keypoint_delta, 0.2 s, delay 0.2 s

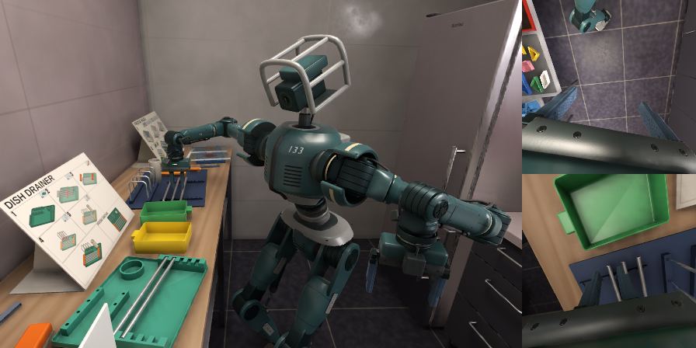R -345 504 1157, 0 100 -1, -100 0 -8, 28. L 301 432 475, 0 100 0, 96 0 -29, 110. Base. Camera 604, 1 35 93, 100 -3 0

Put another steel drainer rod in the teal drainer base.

R485499599500501506500500502 B500500500
